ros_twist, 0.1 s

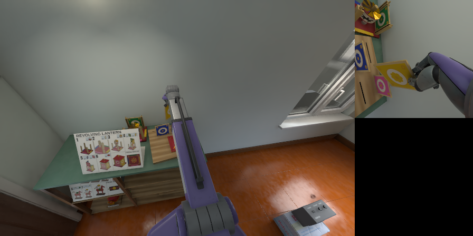R 716 -264 339, 11 -47 -87, 97 24 -1, 1, tips 15 40 122, 24 56 122, 7 55 123, -8 29 71, -17 31 63. Base. Camera 27 124 860, 64 -42 -65, -55 -84 0

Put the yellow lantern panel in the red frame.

twist: {linear: {x: 0.092, y: 0.174, z: 0.027}, angular: {x: 0.02, y: -0.01, z: 0.74}}
gripper: {position: 0.000}
thumb: {thumb_x: 0.000, thumb_y: 0.000, thumb_z: 0.000}
index: {index_x: 0.000, index_y: 0.000, index_z: 0.000}
middle: {middle_x: 0.000, middle_y: 0.000, middle_z: 0.000}
ring: {ring_x: 0.000, ring_y: 0.000, ring_z: 0.000}
little: {little_x: 0.000, little_y: 0.000, little_z: 0.000}
cmd_vel: {linear: {x: 0.000, y: 0.000}, angular: {z: 0.00}}
